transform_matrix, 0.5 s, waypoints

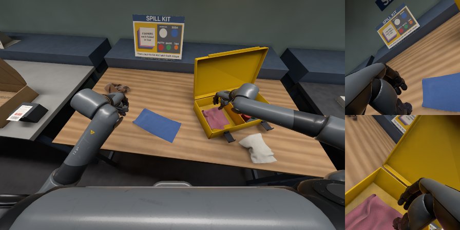R 585 -283 106, -1 -1 -100, 96 28 -1, 27, tips 17 25 124, 25 68 125, 6 69 125, -13 40 67. L 464 235 216, 8 1 -100, -99 -6 -8, 28, tips 17 -25 123, 25 -69 125, 6 -69 125, -13 -40 66. Base. Head 0 55. Camera 122 0 661, 57 0 -82, 0 -100 0
right matrix: -0.284 0.959 -0.008 0.585 0.959 0.284 -0.007 -0.283 -0.004 -0.009 -1.000 0.106; gripper: 0.027; thumb: 0.017 0.025 0.124; index: 0.025 0.068 0.125; middle: 0.006 0.069 0.125; ring: -0.013 0.040 0.067
left matrix: 0.065 -0.995 0.082 0.464 -0.998 -0.064 0.012 0.235 -0.007 -0.082 -0.997 0.216; gripper: 0.028; thumb: 0.017 -0.025 0.123; index: 0.025 -0.069 0.125; middle: 0.006 -0.069 0.125; ring: -0.013 -0.040 0.066
base: 0.000 0.000 0.000
head: 0.001 0.961

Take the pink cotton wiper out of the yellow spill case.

right matrix: -0.283 0.959 -0.008 0.584 0.959 0.283 -0.007 -0.284 -0.004 -0.010 -1.000 0.077; gripper: 0.047; thumb: 0.017 0.015 0.124; index: 0.026 0.078 0.125; middle: 0.006 0.079 0.125; ring: -0.013 0.040 0.066
left matrix: 0.062 -0.995 0.080 0.464 -0.998 -0.061 0.012 0.235 -0.007 -0.080 -0.997 0.216; index: 0.026 -0.069 0.125; ring: -0.013 -0.041 0.067
